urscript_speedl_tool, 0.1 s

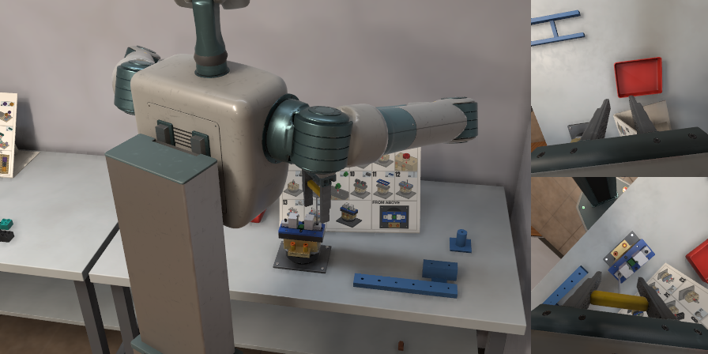R 95 995 1453, 1 100 0, -44 0 90, 79. L -86 1041 1652, 0 100 0, 23 0 97, 42. Base. Camera 2019, -2 52 85, 100 4 0

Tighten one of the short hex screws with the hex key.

speedl(in_tool([-0.004, 0.009, 0.000, -0.08, 0.01, 2.24]), a=5) # right
rq_move(117) # right
speedl(in_tool([0.000, 0.000, 0.000, 0.00, 0.00, 0.00]), a=5) # left
rq_move(171) # left
set_base([0.000, 0.000, 0.00])
